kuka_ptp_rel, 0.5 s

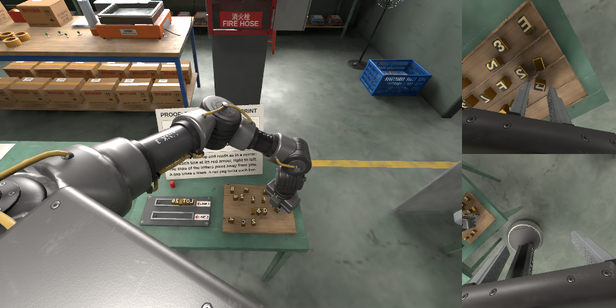R joints -35 145 34 124 -53 26 165, 441 -317 395, 0 0 -100, 0 -100 0, 110. L joints 73 2 -110 73 -66 -10 -40, 496 41 33, 0 0 -100, -38 -93 0, 31. Torso joints 912. Base. Head 28 50. Camera 118 36 744, 57 30 -77, 47 -88 0

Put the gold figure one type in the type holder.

R: PTP_REL {A1 0.00, A2 0.04, A3 0.03, A4 0.03, A5 0.01, A6 0.00, A7 0.07}
L: PTP_REL {A1 -0.53, A2 -0.15, A3 -0.28, A4 -0.83, A5 0.53, A6 -0.01, A7 -0.59}
L: GRIP(9.8)
